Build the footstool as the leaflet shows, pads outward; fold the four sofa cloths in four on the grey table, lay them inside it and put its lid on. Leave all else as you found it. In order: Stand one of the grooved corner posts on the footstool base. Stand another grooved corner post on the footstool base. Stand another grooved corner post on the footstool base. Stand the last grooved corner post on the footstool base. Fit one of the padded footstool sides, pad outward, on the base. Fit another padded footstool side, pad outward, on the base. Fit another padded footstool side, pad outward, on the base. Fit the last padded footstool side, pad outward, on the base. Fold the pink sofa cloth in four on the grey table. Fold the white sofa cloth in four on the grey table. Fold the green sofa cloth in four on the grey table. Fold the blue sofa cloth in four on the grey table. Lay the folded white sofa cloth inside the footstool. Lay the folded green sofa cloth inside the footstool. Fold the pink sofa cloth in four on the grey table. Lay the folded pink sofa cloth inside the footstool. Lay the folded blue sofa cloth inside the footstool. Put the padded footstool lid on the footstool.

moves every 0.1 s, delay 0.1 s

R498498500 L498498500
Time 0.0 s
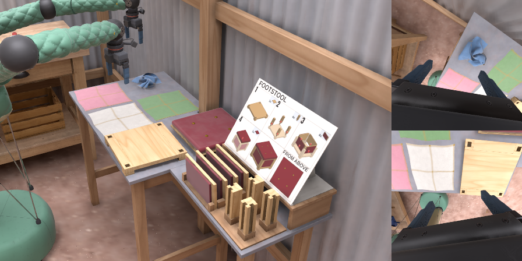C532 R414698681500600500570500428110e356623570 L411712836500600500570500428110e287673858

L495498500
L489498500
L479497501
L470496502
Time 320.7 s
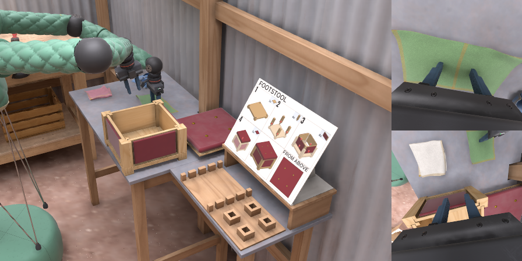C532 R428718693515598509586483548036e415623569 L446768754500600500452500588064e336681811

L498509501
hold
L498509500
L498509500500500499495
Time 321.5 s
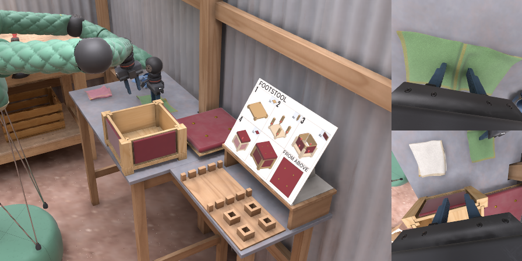C532 R428718693515598509586483548036e415623569 L446768754500600500452500588048e337681811

L498509500
L498509500500500500495
hold
L497509501500500500494
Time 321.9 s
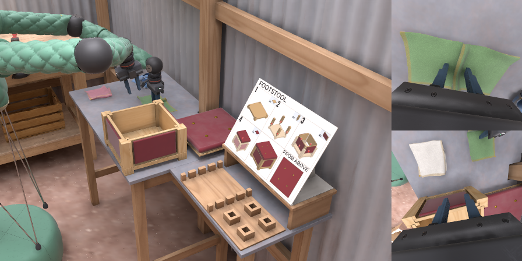C532 R428718693515598509586483548036e415623569 L446768754500600500452500588038e337681810

hold
L497509500500500500495
hold
L497509500500500500494
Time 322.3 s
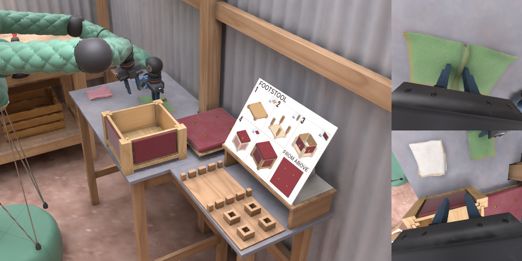C532 R428718693515598509586483548036e415623569 L446768754500600500452500588029e337681811

hold
L497509500500500500494
hold
L497509500500500500493
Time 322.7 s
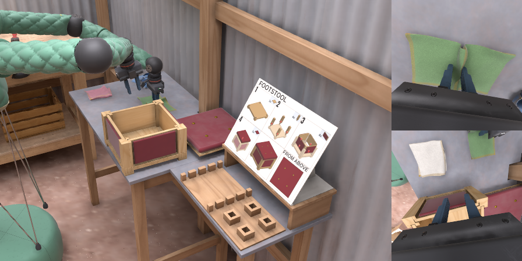C532 R428718693515598509586483548036e415623569 L446768754500600500452500588019e337681811

hold
L497509500500500500496
hold
L497509501500500500495
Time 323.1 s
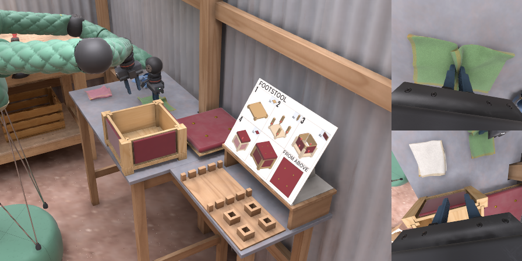C532 R428718693515598509586483548036e415623569 L446768754501600500452500588010e336681811

L497510501500500500495
hold
L497509501
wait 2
L497510500
hold
L497509501
hold
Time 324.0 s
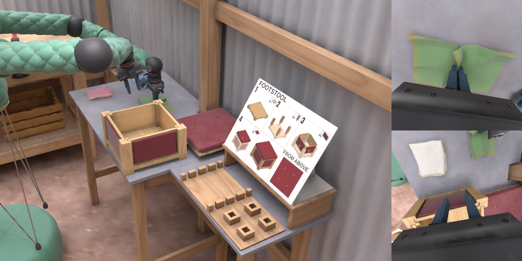C532 R428718693515598509586483548036e415623569 L446768754501600500452500588003e336681811

hold
L497510501
hold
hold
L497509501
hold
hold
L497510501
hold
L497509501
hold
hold
L497510501
hold
hold
L497509501
hold
hold
L497510501
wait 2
L497509501
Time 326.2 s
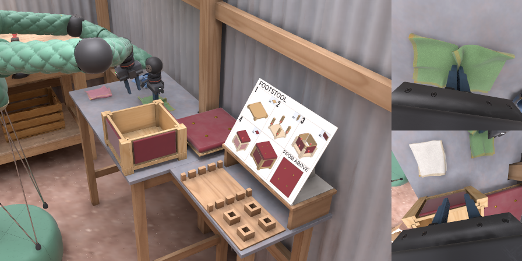C532 R428718693515598509586483548036e415623569 L446768754501600500452500588003e336681811

hold
hold
L497510501
hold
hold
L497509501
hold
hold
L497510501
hold
hold
L497509501
hold
hold
L497510501
hold
L497509501
hold
hold
L497510501
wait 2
L498500500
L497501501
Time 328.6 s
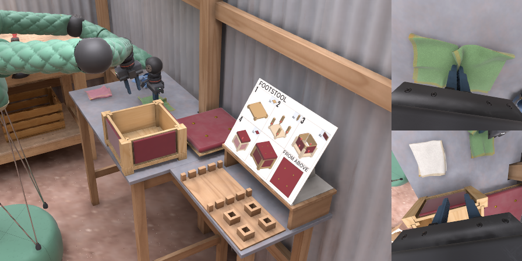C532 R428718693515598509586483548036e415623569 L446768754501600500452500588002e336681811

hold
hold
hold
hold
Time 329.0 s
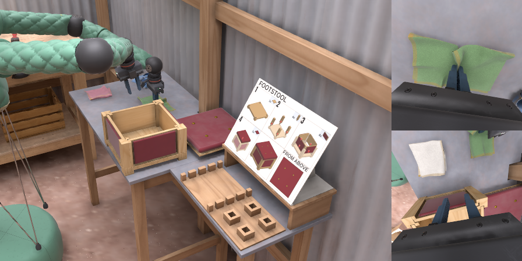C532 R429718693515598509586483548036e415623569 L446768754501600500452500588002e336681811

hold
L498498500
L498493500
L499485499
L499478499
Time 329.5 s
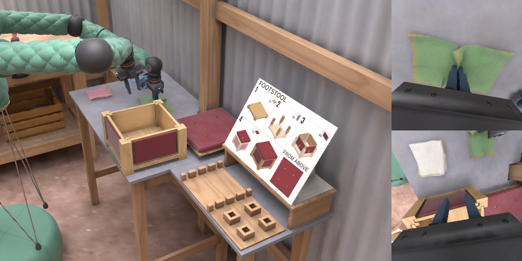C532 R429719693515599509586483548036e415623569 L446767754501600500452500588002e336680812

L498473499
L499471499500499501500
L501472496498499500500
L501476492496500498500
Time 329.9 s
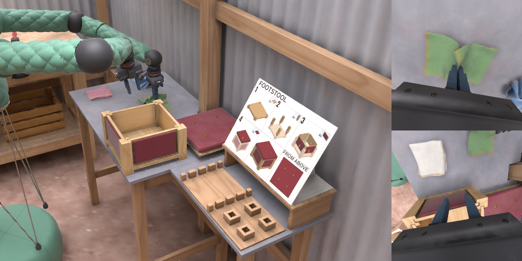C532 R428718693515598509586483548036e415623569 L446755753500600500452500588002e336674813

L501483489493500497500
L503487486491500496500
L503490483490500495500
L503490482490500494500
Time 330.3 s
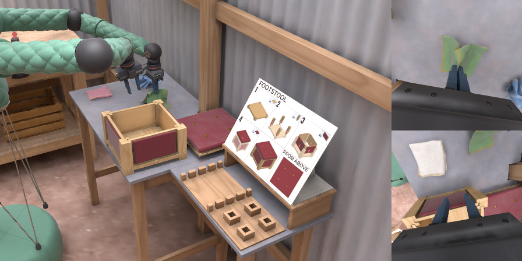C532 R428718693515598509586483548036e415623569 L447749748505599489452512587002e334676815

L503490483490500494500
L504489483490500494500
L503490483490500494500
L503490483490500494500
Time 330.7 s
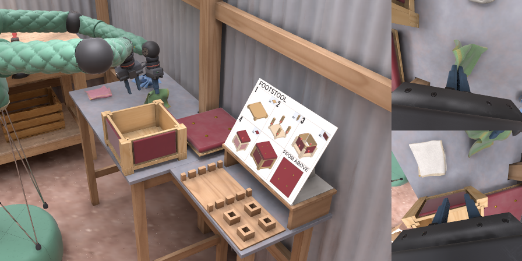C532 R428718693515598509586483548036e415623569 L449745740513596475454528584002e332680817

L503490483490500495500
L503490483490500495500
L503491482490500494500
L504491483490500494500
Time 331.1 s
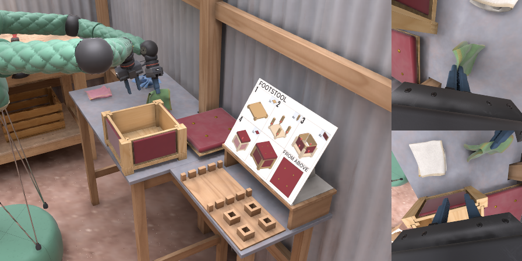C532 R428718693515598509586483548036e415623569 L451742733521590462456543579002e330685817

L503495484490500494500
L503497485490500494500
L503500484490500495500
L504500484490499495500
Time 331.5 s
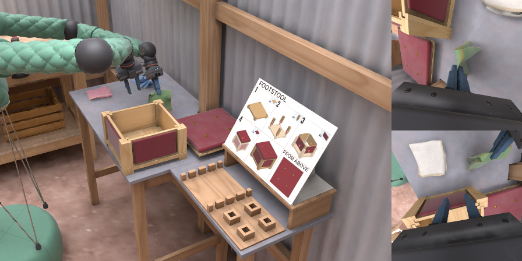C532 R428718693515598509586483548036e415623569 L453740725528581449461558571002e328692816

L503500486491500495500
L502499488493500495500
L501499491495500497500
L500498494496500498500
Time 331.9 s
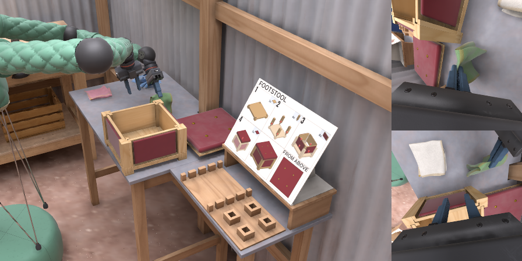C532 R429718693515598509586483548036e415623569 L455741719533573440465568564002e326699814

hold
L499499500499500499500
hold
hold
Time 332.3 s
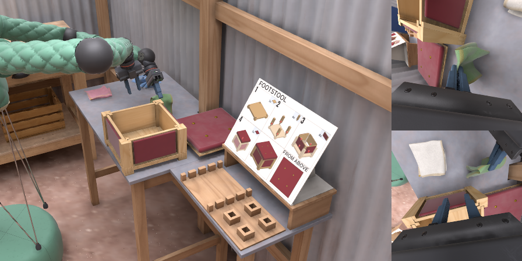C532 R428718693515598509586483548036e415623569 L456741719534571438466571562002e326700814

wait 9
L498498500
hold
hold
hold
hold
hold
L497500503
L495502506
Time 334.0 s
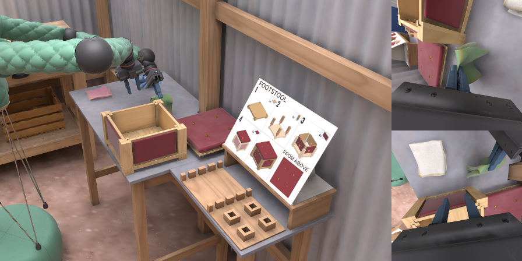C532 R429718693515598509586483548036e415623569 L455741719534571438466571562002e325700814

L493504510
L492505513
L491507514
L491507513
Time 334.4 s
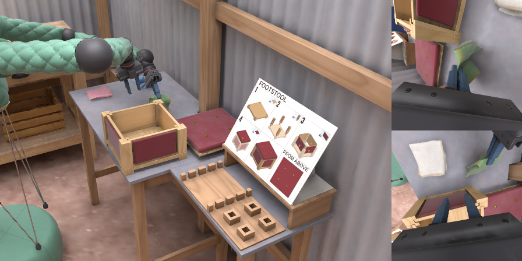C532 R428718693515598509586483548036e415623569 L453744724534571438466571562002e321702817

L491508513
L491509514
L491510513
L492509513
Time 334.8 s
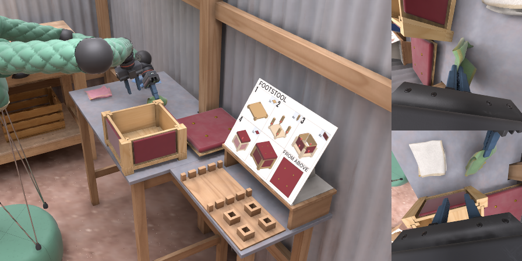C532 R428718693515598509586483548036e415623569 L449748729534571438466571562002e317704820

L492509513
L492509513
L492510512
L492511512
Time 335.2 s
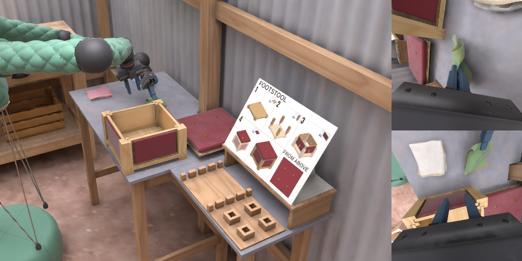C532 R428718693515598509586483548036e415623569 L446753735534571438466571562002e313706823

L492512512
L492511512
L493511512
L493511511
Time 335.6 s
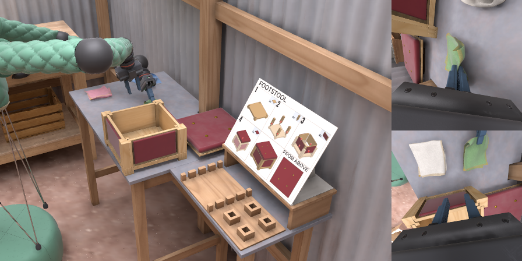C532 R428718693515598509586483548036e415623569 L444759740534571438466571562002e309709824

L492511511
L493510511
L494507509
L495504506
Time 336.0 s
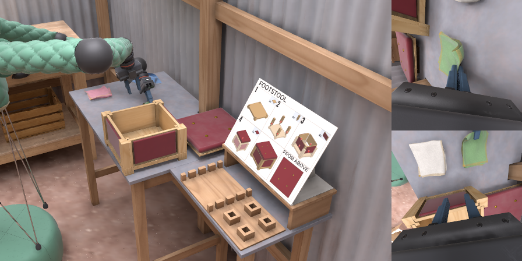C532 R428718693515598509586483548036e415623569 L441764744534571438466571562002e305711826

L497502503
hold
hold
hold
L499498500500499500515
